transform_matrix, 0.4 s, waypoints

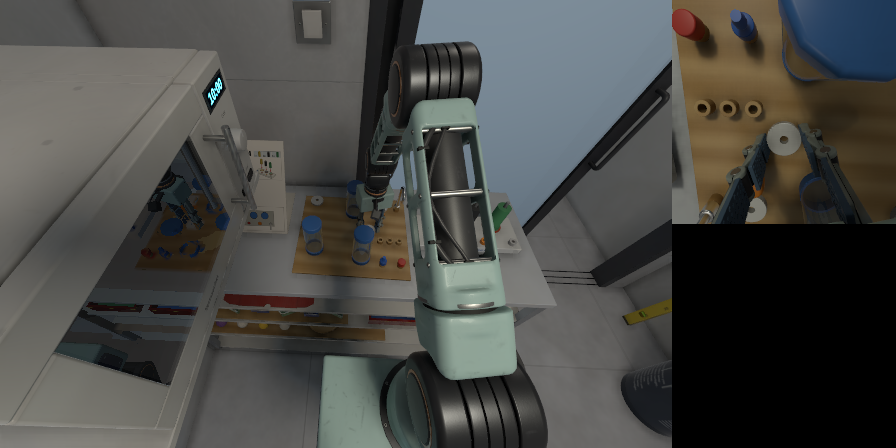R 542 57 30, 0 0 -100, -26 96 0, 42. Base. Camera -6 139 760, 61 3 -79, 5 -100 0
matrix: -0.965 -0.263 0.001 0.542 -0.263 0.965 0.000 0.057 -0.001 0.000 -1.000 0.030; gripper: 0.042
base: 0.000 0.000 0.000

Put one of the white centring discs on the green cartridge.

matrix: -0.965 -0.263 0.000 0.542 -0.263 0.965 0.000 0.057 0.000 0.000 -1.000 0.045; gripper: 0.040
